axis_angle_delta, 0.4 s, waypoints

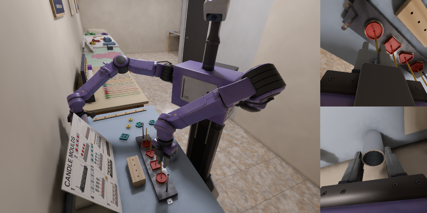R 595 -493 82, 14 -10 -98, 57 82 0, 44. L 455 54 138, 3 0 -100, 6 -100 0, 22. Base. Camera 826 343 718, -65 -55 -52, -66 75 3

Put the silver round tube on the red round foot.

right position: -0.1 0.0 1.5; gripper: 3.9
left position: 0.0 0.1 1.6; rotation: 0.02 0.03 1.00 0.3
base: 0.0 0.0 0.0
